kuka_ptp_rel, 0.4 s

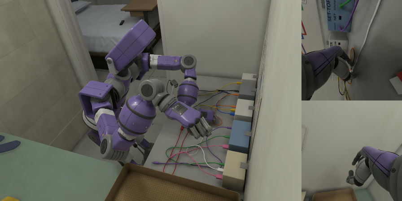R joints 114 51 -35 96 38 -97 45, 606 -368 448, 46 -6 -89, 78 -45 43, 10, tips 17 29 107, 18 65 108, 7 43 74, -10 41 66. L joints 115 20 -122 103 35 -102 80, 522 169 12, 4 73 -68, -100 0 -5, 13, tips 12 -27 124, 15 -66 125, 6 -44 74, -10 -41 66. Torso joints 399. Base. Camera 724 -865 1015, -39 68 -62, 91 38 -15

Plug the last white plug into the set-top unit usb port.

R: PTP_REL {A1 -0.03, A2 0.05, A3 0.04, A4 -0.02, A5 0.03, A6 0.04, A7 -0.03}
R: GRIP(10.3)
L: PTP_REL {A1 0.43, A2 3.03, A3 -0.81, A4 1.38, A5 -1.53, A6 1.30, A7 -0.53}
L: SET_thumb({thumb_x 1.1, thumb_y 1.0, thumb_z -0.4})
